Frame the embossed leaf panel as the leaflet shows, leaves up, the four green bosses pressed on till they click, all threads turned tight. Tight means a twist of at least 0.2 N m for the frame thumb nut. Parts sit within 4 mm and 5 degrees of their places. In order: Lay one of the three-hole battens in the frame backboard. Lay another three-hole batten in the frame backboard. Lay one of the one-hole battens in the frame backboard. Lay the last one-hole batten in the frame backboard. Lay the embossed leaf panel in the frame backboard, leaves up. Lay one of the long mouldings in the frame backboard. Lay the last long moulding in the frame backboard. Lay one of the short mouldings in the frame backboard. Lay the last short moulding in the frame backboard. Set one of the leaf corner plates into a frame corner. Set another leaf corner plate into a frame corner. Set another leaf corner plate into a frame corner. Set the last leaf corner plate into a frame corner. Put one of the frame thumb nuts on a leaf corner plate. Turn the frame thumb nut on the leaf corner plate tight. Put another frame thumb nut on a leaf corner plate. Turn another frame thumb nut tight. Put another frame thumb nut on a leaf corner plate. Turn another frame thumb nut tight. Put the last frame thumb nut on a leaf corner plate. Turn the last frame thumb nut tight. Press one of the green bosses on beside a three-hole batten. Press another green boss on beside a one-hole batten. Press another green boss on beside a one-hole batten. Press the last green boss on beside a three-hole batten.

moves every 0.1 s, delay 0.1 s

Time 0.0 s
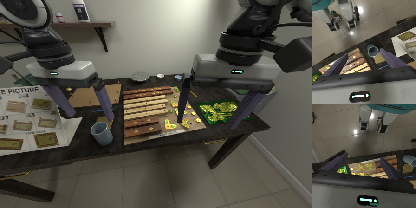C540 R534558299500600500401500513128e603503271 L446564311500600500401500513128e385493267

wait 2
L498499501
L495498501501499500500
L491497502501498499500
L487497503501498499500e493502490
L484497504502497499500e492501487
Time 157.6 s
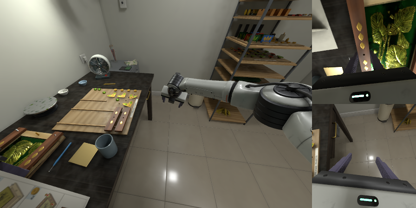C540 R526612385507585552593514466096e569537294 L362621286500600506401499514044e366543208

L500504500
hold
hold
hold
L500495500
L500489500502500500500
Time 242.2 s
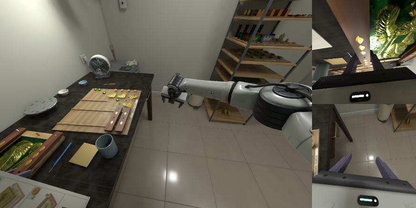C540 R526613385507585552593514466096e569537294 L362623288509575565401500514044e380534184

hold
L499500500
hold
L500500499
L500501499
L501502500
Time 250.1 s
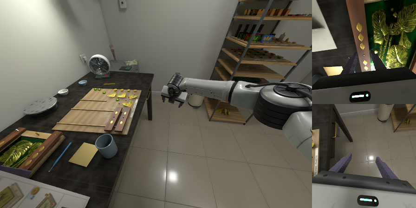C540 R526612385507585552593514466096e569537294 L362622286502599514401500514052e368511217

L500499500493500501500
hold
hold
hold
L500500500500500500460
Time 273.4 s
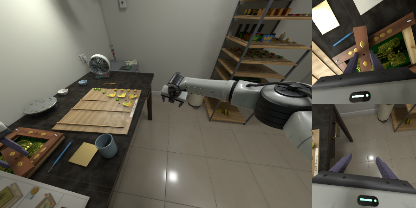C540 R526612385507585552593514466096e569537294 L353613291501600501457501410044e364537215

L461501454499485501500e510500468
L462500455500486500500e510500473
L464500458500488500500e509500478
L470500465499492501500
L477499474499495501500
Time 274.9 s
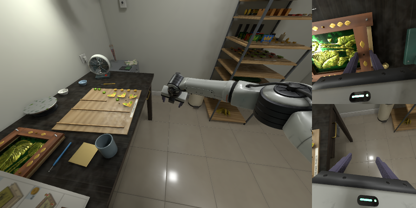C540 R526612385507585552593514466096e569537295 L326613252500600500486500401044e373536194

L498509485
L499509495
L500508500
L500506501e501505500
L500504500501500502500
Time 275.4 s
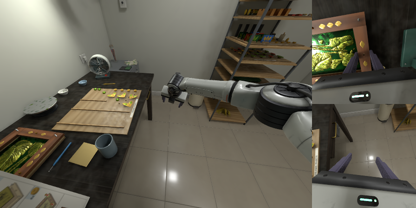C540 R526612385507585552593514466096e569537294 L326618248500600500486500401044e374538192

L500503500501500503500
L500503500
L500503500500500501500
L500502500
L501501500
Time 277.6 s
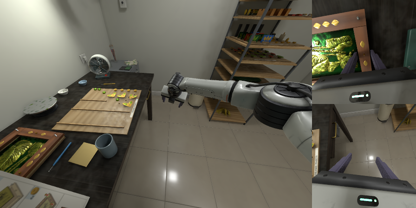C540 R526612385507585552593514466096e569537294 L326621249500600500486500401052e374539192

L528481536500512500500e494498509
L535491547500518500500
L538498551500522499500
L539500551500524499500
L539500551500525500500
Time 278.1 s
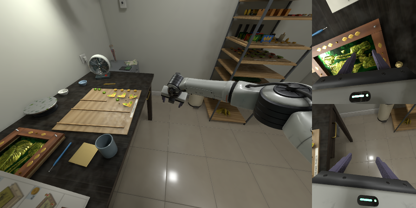C540 R526612385507585552593514466096e569537294 L343613271500600500456500410065e368536203

L539500551500527500500e485504539
L539501552500529499500
L539501552501530499500
L539500551501530499500
L539500551500530500500
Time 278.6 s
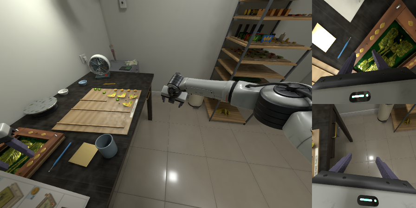C540 R526612385507585552593514466096e569537294 L363613297500600500419500442065e362537223

L539500552500531500500
L539500552501531500500
L539500551501531500500
L539501551501530500500
L538501552501530499500e520500556
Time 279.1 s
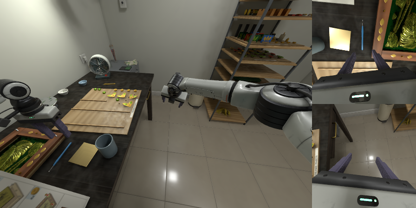C540 R526612385507585552593514466096e569537294 L387613329500600499400500504065e366539261

L538500552501529500500e526498554
L538499552501527500500e531498552
L539500551501526500500
L538500552501524500500
L538501551501522500500
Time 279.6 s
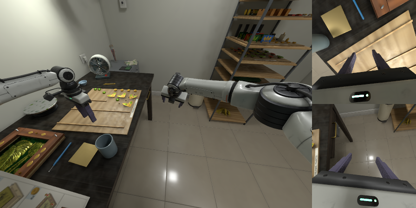C540 R526612385507585552593514466096e569537294 L407613355500600499414501551065e381538285

L536501548501519500500
L529501540501513501500
L522500531502508501500
L511500517
L502500506
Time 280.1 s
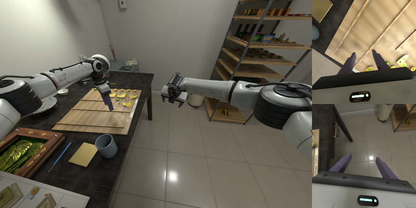C540 R526612385507585552593514466096e569537294 L426613379500600499434501576065e411541306

L498500502501500500500
hold
hold
B501500500
B508500500
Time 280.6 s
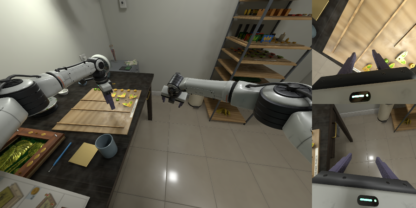C540 R526612385507585552593514466096e569537295 L425613380500600500434500576065e411541306

B521500500
B536500500
B547500500
B554500500
B557500500
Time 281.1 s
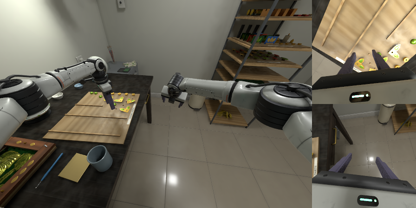C540 R526612385507585552593514466096e569537294 L425613380500600500434500575065e411541306

B555500500
B548500500
B538500500
B525500500
L500499499 B510500500
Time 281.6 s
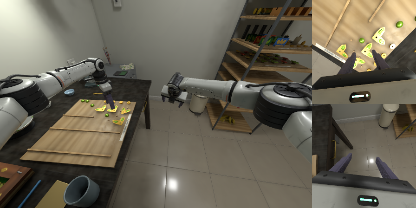C540 R526612384507585552593514466096e569537293 L425613380500600500434500575065e411541304

hold
hold
hold
hold
hold
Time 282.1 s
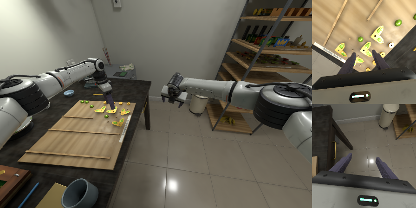C540 R526612385507585552593514466096e569537294 L425613380500600500434500575065e411541306

hold
L500511502
L500522503
L500526502500501500500
L499523502
L500519501
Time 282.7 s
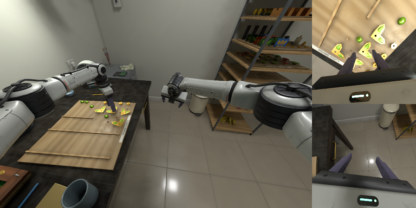C540 R526612385507585552593514466096e569537294 L425622381500600500435500576065e414546307

L500514501
L500507501
hold
hold
L500500500500500500460
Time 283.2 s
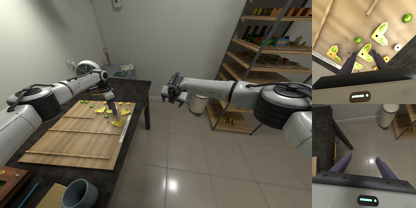C540 R526612385507585552593514466096e569537294 L425627381500600500435500576065e416548307

L500500500500500500460
L500500500500500500460
hold
L500500500500500500490
L500500500500500500490
L500500500500500500490
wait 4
L500493500
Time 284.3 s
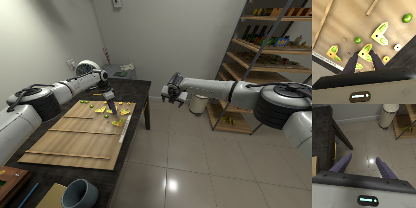C540 R526612385507585552593514466096e569537294 L425627381500600500435500576051e416548307

L500484499
L498472497500499500500
L493466492500498500500
L484473478500494500500e460485484
L475485464499489499500e447488472
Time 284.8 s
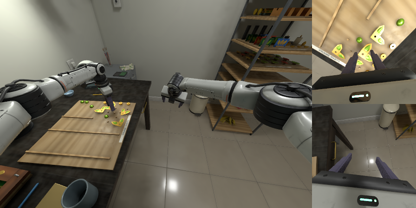C540 R526612385507585552593514466096e569537294 L423615378499600501433499574051e404541303

L469494456499485499500
L466499452499482499500
L465500450499480499500
L464501449498479499500
L464501449498477500500
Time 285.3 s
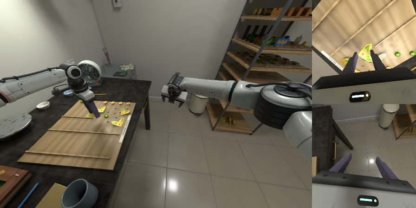C540 R526612385507585552593514466096e569537294 L407612356500600502415499553051e380539285

L465501450499476500500
L465501450499476499500
L464501449499475499500
L464501449499475500500
L464500450499476500500
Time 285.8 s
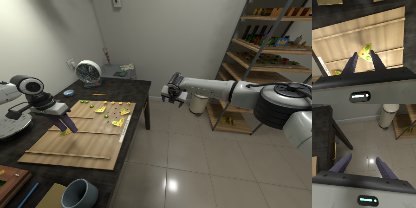C540 R526612385507585552593514466096e569537294 L385612325500600501400500505051e363538250

L464500451499476499500
Re500500501 L465501451499476499500e498498447
L465501451499478500500e501501448
L465500450499480500500
L465500451499482500500
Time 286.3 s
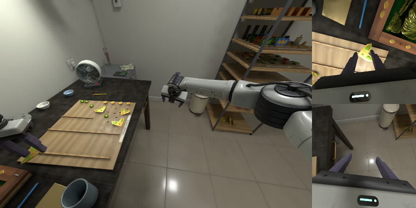C540 R526612385507585552593514466096e569537294 L366613298500600501408501461051e363536220

L466501453499484500500
L471500460499488501500e511498465
L478500468500492501500e510501473
L486500481
L494500493499499500500
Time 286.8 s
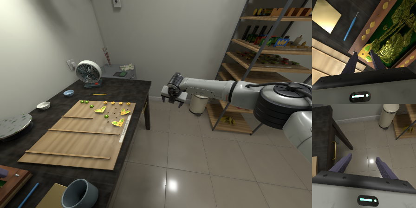C540 R526612385507585552593514466096e569537294 L350613276500600501420500440051e368536203

hold
hold
hold
L511500508
L522500516500499500500
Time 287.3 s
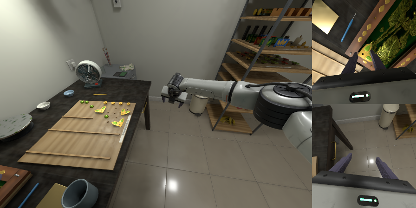C540 R526612385507585552593514466096e569537294 L349613275500600500420500440051e368535203

L525502519
L523504517500499500500
L514507511
L505509504
L501508500
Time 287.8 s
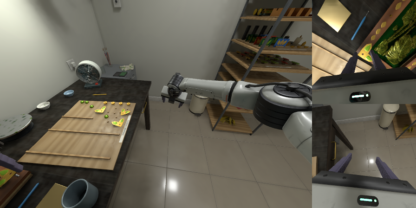C540 R526612385507585552593514466096e569537294 L360615283499600500421499439051e365535210

L500507499
L500505500
L500504500
hold
hold
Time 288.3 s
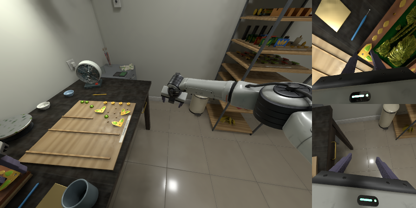C540 R526612385507585552593514466096e569537294 L361619283500600500421500439051e365535210

hold
L500504500e500504499
L500507500500500500510
L499505500
hold
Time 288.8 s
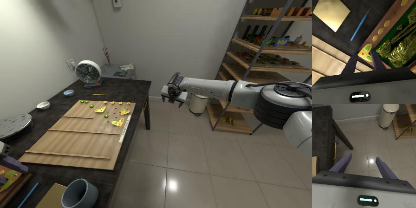C540 R526612385507585552593514466096e569537294 L361621283500600500421500439052e365536210

hold
hold
hold
L504487503500500500480
L509476508501499500500
L521480520501496501500
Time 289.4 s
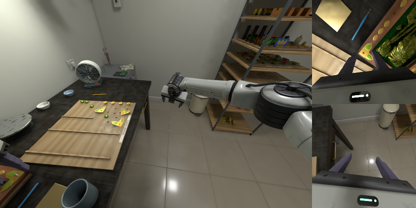C540 R526612385507585552593514466096e569537294 L362617284500600500421500439061e365535210

L533488533501493501500
L540495541501490502500
L543499543501488502500
L544501543502487502500
L544501543502486503500
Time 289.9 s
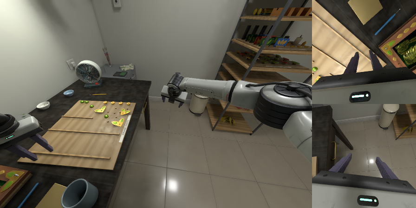C540 R526612385507585552593514466096e569537294 L384612306495600502435498424041e361536235

L544500543502485503500
L543500543502485503500
L543500542502485503500e518503562
L543501542502485503500e525501560
L543500543502486503500e531501558
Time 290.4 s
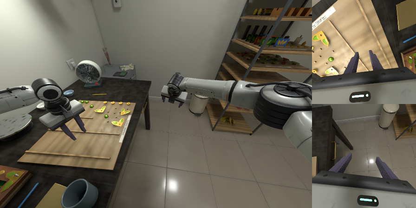C540 R526612385507585552593514466096e569537294 L408613330488599502459497409041e370539270

L544501542501487503500e537503555
L543500542501489502500e541503550
L541500539501491502500e543500544
L534501532501493502500
L525500525501496501500
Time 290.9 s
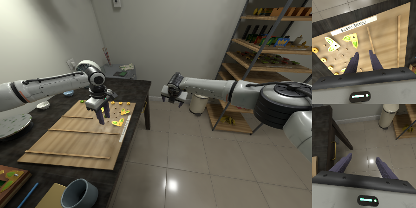C540 R526611385507585552593514466096e569536294 L429612350483599499478495403041e389539293

L513500513
L504500504
hold
hold
hold
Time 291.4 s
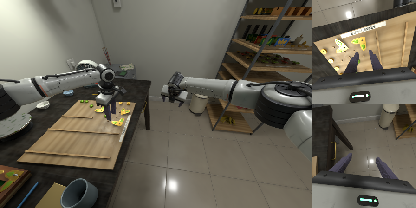C540 R526611385507585552593514466096e569536294 L435612355483598499480496402041e397539299

hold
hold
L499500499
hold
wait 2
L500510500
